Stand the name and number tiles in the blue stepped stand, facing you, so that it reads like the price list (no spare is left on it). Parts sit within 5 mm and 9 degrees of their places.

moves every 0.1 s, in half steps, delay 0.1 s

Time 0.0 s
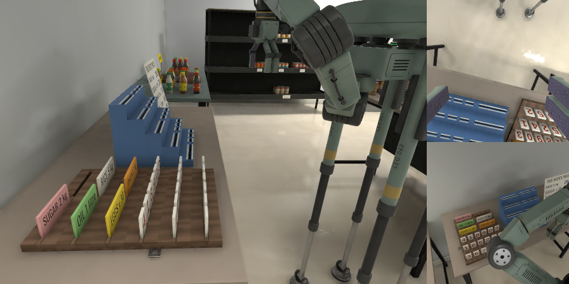C522 R539531479500600500531500405120e553504396

hold
R500494500
R500482500e500482500
R500470500e500468500
R500470500e500468498
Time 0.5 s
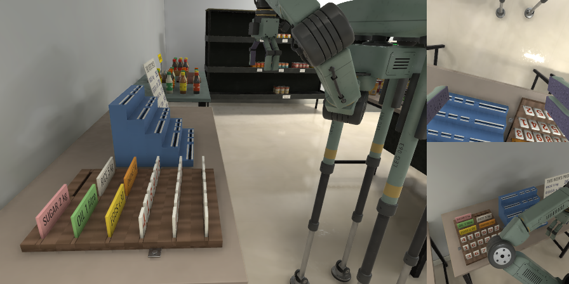C522 R539528479500600500531500405120e553503396

R500484500e500482500
hold
hold
hold
B505501495
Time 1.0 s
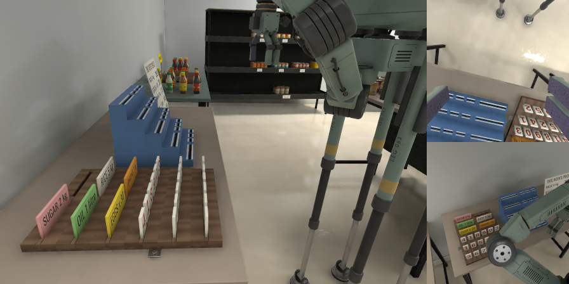C522 R539525479500600500531500405120e553498396

B517505482
B533508467
B547511453
B556513445
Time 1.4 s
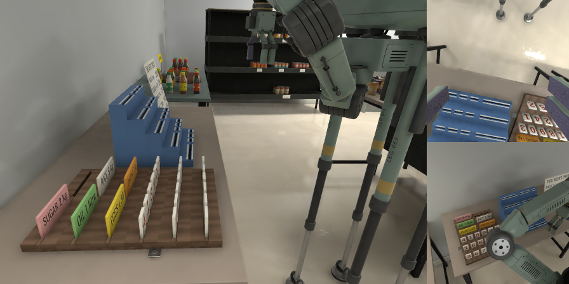C522 R534524481500600500526500404120e544498398

B557513443
B553512447
B544510456
B531508469
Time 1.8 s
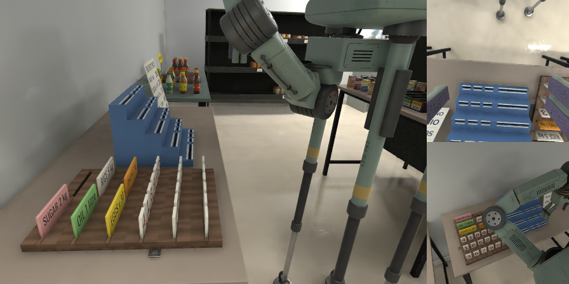C522 R516525488500600500511500401120e513498405

B514504485
hold
hold
hold
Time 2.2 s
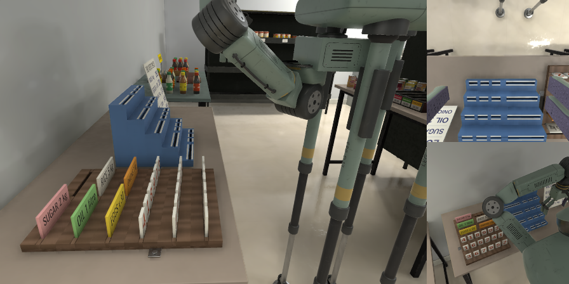C522 R510525492500600500505500400120e502498409

hold
hold
hold
R489504485500484500460
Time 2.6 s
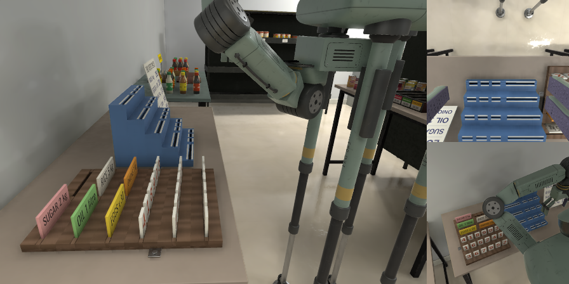C522 R510525492500600500505500400120e503498409

R476508467500468500460
R465512450500458500460
R459514442500458500460
R450516431500460500460
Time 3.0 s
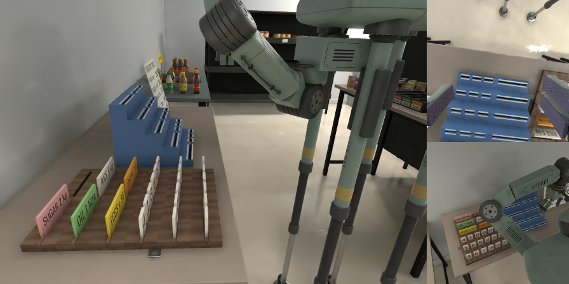C522 R506526486500600500524500403107e507499402

R444518419500460500460e543528436
R439522409500460500460e547530437
R437522407498460500460
R433522405498458500460
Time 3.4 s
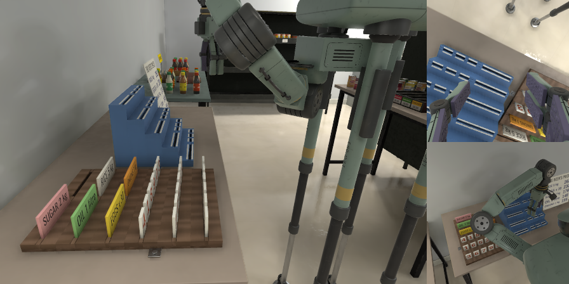C522 R495530470500600501551501414071e515505389

R433522405498458502462e546524455
R433522405498458502500e562498463
R433522405498460502500e559492471
R435522405498460500500e541502478
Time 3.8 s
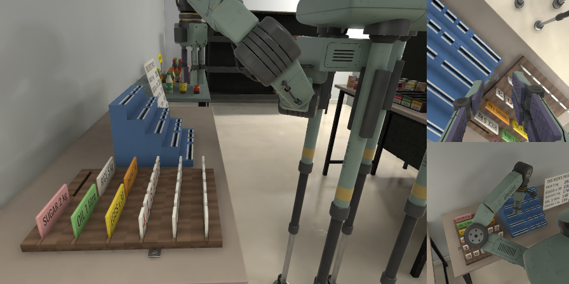C522 R481535450500600501574500433034e525510380

R435524407500460500500e525512483
R435526411500460502500
R437530415498458502500
R450540431498460502500
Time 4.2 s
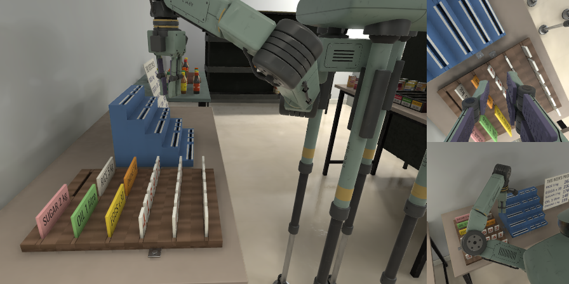C522 R468540431501600501590500457024e531512376

R461552446498458502500
R474558467498460502500
R485554483498460502500
R494546492498466500500
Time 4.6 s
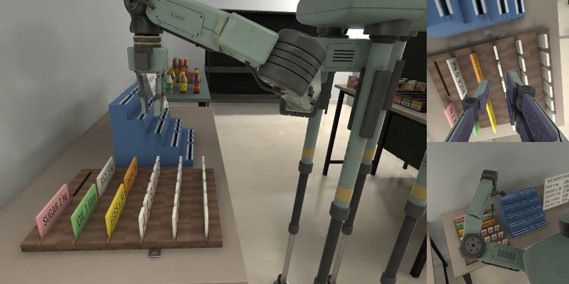C522 R459550419500600500599500485024e533515374

R498534496500472500500
R498518500500484502500
hold
R500500502
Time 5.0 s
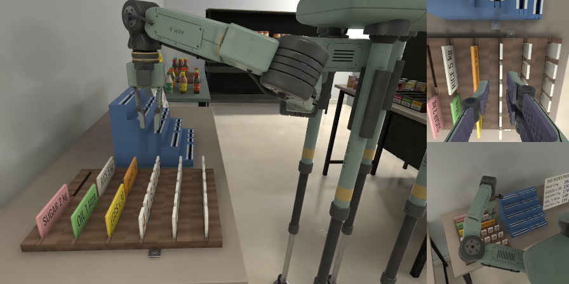C522 R458558418500600500600500506024e534517372

R500500500
R498504500
R480526499
R462552498
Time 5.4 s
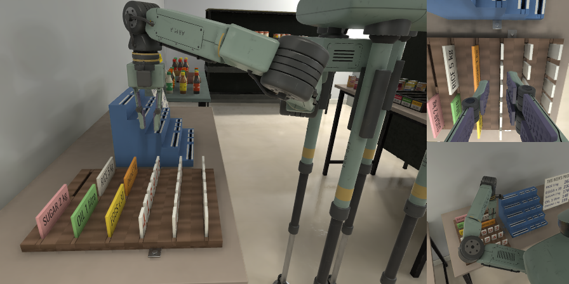C522 R458558418499600500600501506024e534517372

R446578499
R440592497
R450598499
R466600498
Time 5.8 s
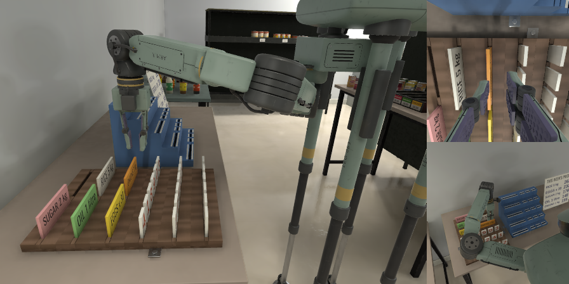C522 R447575417500600500600500506024e526524373

R484584499
R494562500
R500534502
hold
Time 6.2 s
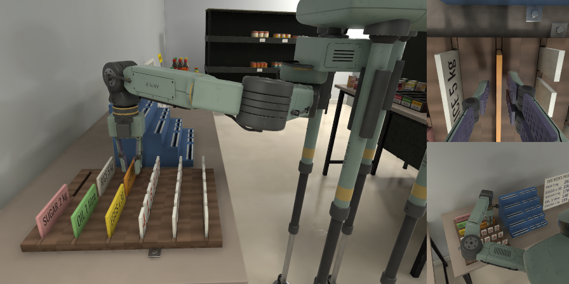C522 R444591417500600500600500506024e522532373

hold
hold
hold
R500500500500500500476
hold
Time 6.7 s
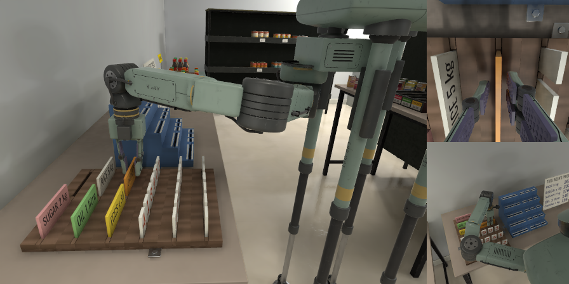C522 R444591417499600500600501506024e523533373

hold
hold
hold
hold
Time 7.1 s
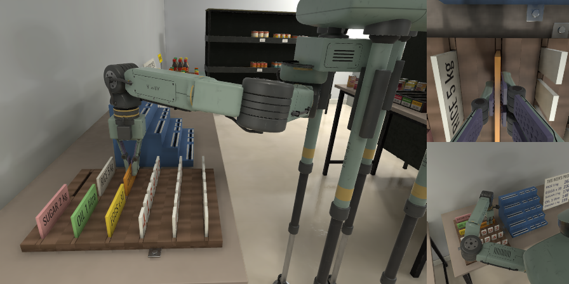C522 R444591417500600500600500506006e523533373

hold
hold
hold
hold
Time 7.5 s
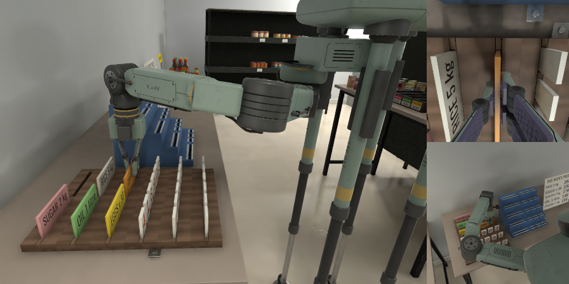C522 R444591417500600500600500506006e523533373

R500476498
R500448500
R502414502
R504398508
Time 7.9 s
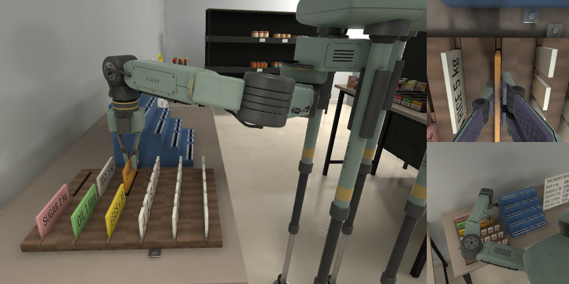C522 R444585417499600500600501506005e523531373

R513392519
R526400537
R543422562
R556446581
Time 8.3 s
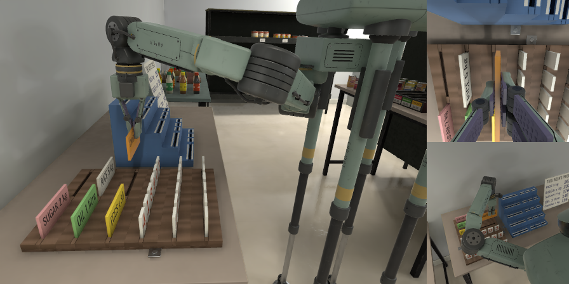C522 R448563423499600500600501506005e524520376

R563476591
R565498595
R567514595
R567524597
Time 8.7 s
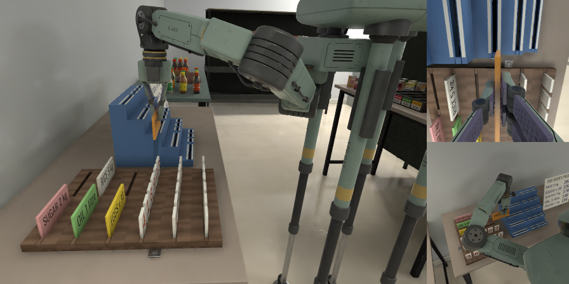C522 R461559442499600499600501506005e524513379

R565532593502500498500
R563542591e457522516
R559556583e449534519
R552570575e453530521
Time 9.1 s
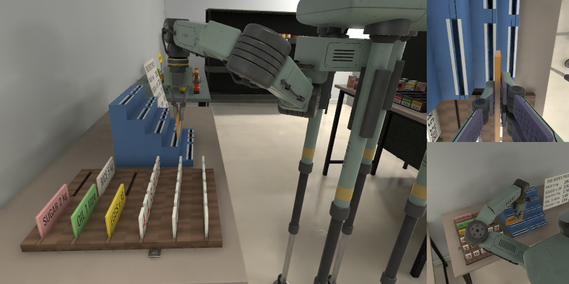C522 R474566461500600500600500505005e519513382

R535578550
R517574525
R507560510
R502544502
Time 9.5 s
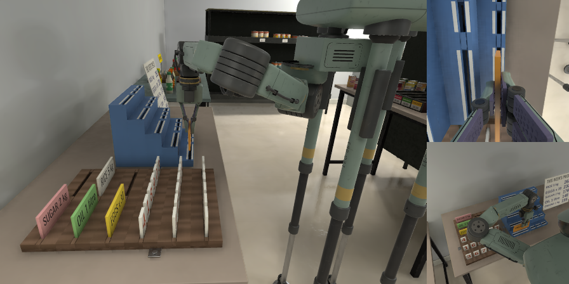C522 R481581470500600500600500505005e511518385

R500522500
hold
R500500500
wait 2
R500508498
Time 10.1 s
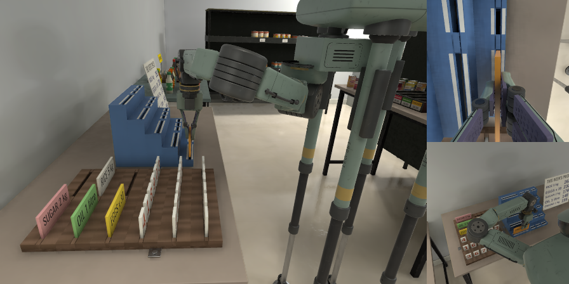C522 R481586470500600500600500506005e510521385

R500516498
R498526498
R498528500
R500520500
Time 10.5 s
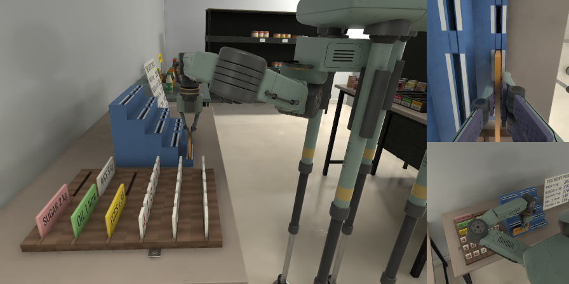C522 R481589470500600500600500506005e510522384

hold
R500500500
hold
R500500500500500500518
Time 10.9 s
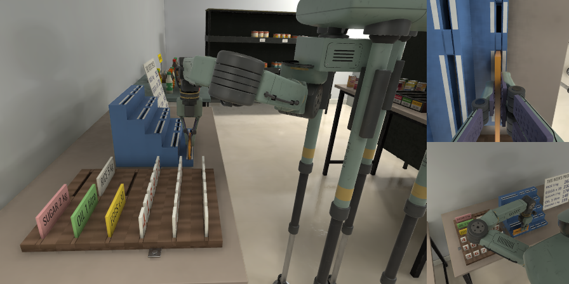C522 R481591470500600500600500506005e510523384

hold
hold
hold
hold
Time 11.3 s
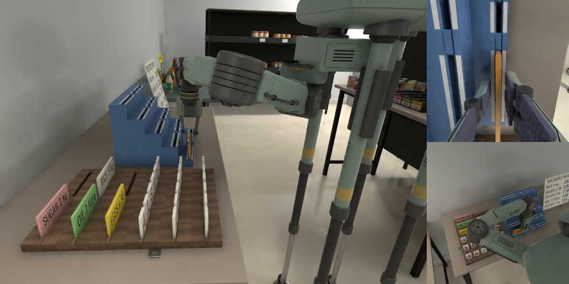C522 R481591470500600500600500506024e510523384

hold
hold
hold
hold
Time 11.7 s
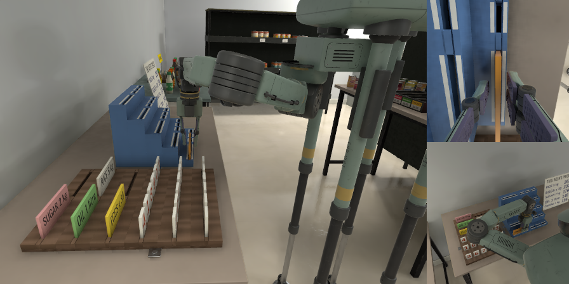C522 R481591470500600500600500506024e510523384

R500466500
R500436492
R496428460
R494440422
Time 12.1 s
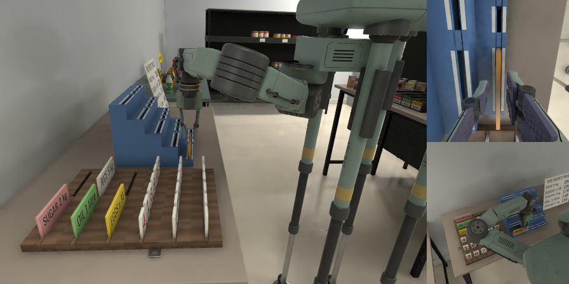C522 R480583468500600500600500505024e511521384

R490464396
R490488386
R490506384
R488516382
